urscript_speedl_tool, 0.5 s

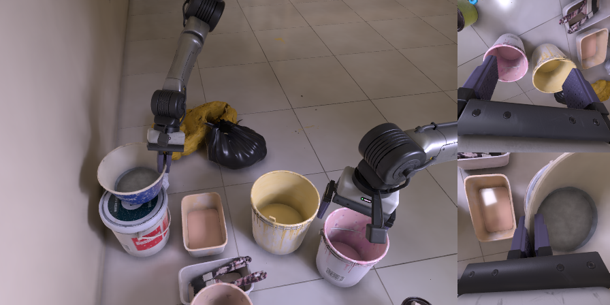R -183 662 593, -12 81 -57, -95 -27 -18, 7. L 231 533 344, -13 99 -5, -91 -10 41, 94. Base. Camera 953, 0 71 70, 100 0 0

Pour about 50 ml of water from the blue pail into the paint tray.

speedl(in_tool([-0.021, -0.172, -0.103, 0.30, -0.03, -0.38]), a=5) # right
rq_move(255) # right
speedl(in_tool([0.000, 0.000, 0.000, 0.00, 0.00, 0.00]), a=5) # left
rq_move(0) # left
set_base([0.000, 0.000, 0.000])
